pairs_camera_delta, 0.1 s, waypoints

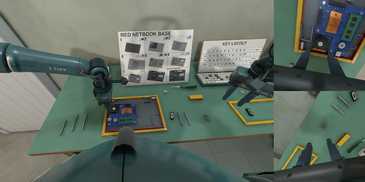R 366 33 409, 0 67 74, -80 -44 40, 39. L -132 66 520, -1 67 74, 8 74 -67, 45. Base. Head -5 48. Camera 1300, 0 -67 -74

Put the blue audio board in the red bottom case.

R: position x=+0 y=+0 z=+0 rotation rx=+0.0 ry=+0.2 rz=+0.2 | L: position x=-22 y=-15 z=-30 rotation rx=+0.3 ry=-0.7 rz=+0.5 grip=+12 | base forward=+0 left=+0 turn_left=+0.0 | head pan=+0.6 tilt=-0.2
